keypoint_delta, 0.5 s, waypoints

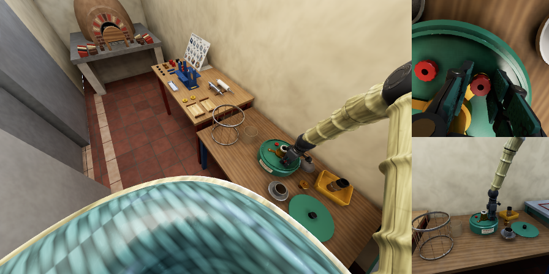R 521 808 413, 0 100 0, -86 0 -50, 31. Base. Camera 1621, 0 79 61, 100 0 0

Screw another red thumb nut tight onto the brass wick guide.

R500483500504501502496501498
